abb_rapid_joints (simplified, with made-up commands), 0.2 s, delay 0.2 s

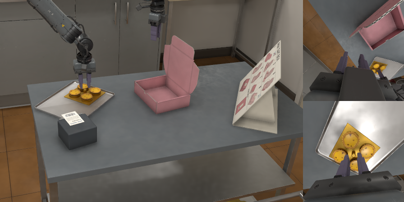R joints -39 36 -38 97 3 -45 -87, 21 -247 59, 0 0 -100, -69 -72 0, 25. L joints -5 21 -64 116 44 -97 29, 217 56 249, 0 0 -100, 14 -99 0, 35. Torso joints 737. Base. Camera 1052 -1632 1006, -38 77 -51, 88 47 6
T_ROB_R: MoveAbsJ [-39.5,36.4,-38.4,96.5,3.0,-44.8,-87.4], v10, fine, tool0;
T_ROB_R: g_MoveTo 25.0;
T_ROB_L: MoveAbsJ [-4.7,21.3,-63.9,116.3,44.4,-97.2,29.4], v10, fine, tool0;
T_ROB_L: g_MoveTo 35.4;
Set_torso [737.4];
Set_base [0.0,0.0,0.0];

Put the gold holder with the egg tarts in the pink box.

T_ROB_R: MoveAbsJ [-39.5,36.5,-38.5,96.6,3.1,-44.8,-87.4], v10, fine, tool0;
T_ROB_L: MoveAbsJ [-8.9,21.9,-56.8,118.5,38.5,-96.9,11.4], v150, fine, tool0;
